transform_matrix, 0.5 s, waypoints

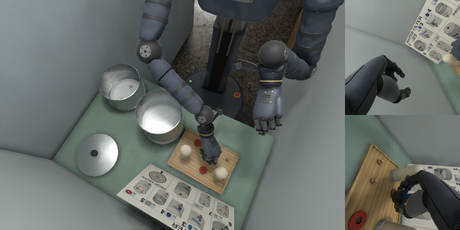R 562 83 80, 38 -20 -90, 47 88 0, 27, tips 15 26 124, 24 68 125, 6 67 125, -10 43 56, -22 42 51. L 460 219 357, 26 45 -85, -97 12 -23, 16, tips 15 -25 124, 15 -69 126, 6 -43 74, -10 -40 66, -22 -39 59. Base. Camera 725 48 995, -30 -17 -94, -35 94 -6
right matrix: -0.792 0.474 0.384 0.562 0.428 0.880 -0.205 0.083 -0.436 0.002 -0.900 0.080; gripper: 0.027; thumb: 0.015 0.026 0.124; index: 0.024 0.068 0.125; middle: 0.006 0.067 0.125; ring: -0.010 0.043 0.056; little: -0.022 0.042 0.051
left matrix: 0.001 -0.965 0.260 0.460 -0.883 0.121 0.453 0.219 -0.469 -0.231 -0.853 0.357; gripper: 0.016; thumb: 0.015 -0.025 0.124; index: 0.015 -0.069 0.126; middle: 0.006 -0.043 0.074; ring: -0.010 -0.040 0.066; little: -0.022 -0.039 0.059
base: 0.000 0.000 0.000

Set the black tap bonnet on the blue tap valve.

right matrix: -0.667 0.670 0.326 0.532 0.604 0.742 -0.291 0.003 -0.437 0.003 -0.899 0.253; gripper: 0.012; thumb: 0.017 0.044 0.119; index: 0.023 0.059 0.123; middle: 0.006 0.057 0.122; little: -0.021 0.042 0.051
left matrix: 0.002 -0.965 0.261 0.460 -0.883 0.121 0.453 0.219 -0.469 -0.231 -0.852 0.358; middle: 0.006 -0.043 0.073; little: -0.022 -0.039 0.060
